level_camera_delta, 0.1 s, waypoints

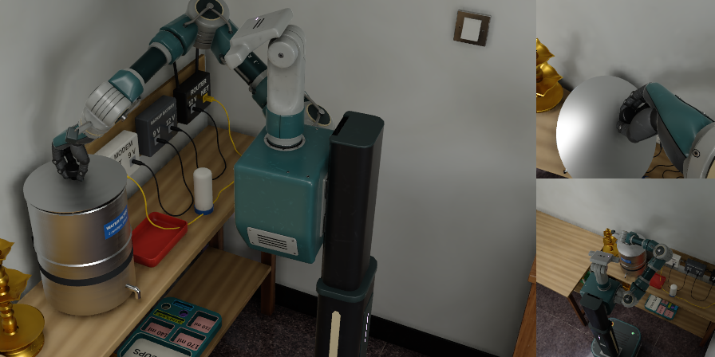R -417 996 1466, 0 100 -1, -90 0 44, 19, tips 15 31 123, 21 65 125, 4 65 125, -12 61 122, -28 63 109. Base. Camera 1331, 1 56 83, 100 -1 0

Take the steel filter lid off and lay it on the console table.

R529462540500500500486t502524491i500483495m501490497r500499500l500499500 B500500500
